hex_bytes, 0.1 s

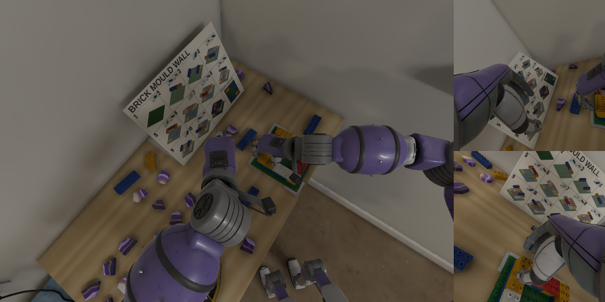R 111 669 228, 0 100 -1, -82 0 58, 40, tips 16 17 124, 25 71 125, 7 71 125, -10 42 58. L -15 490 170, -2 97 26, 8 26 -96, 47, tips 15 -16 124, 24 -77 125, 6 -78 125, -10 -40 66. Base. Camera 769, -2 94 35, 100 2 0

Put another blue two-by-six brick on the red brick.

93C7AB8228008008007A58008008008008008008008008008017F4829800800800800800800830800800800800800800800800800800800800800800800
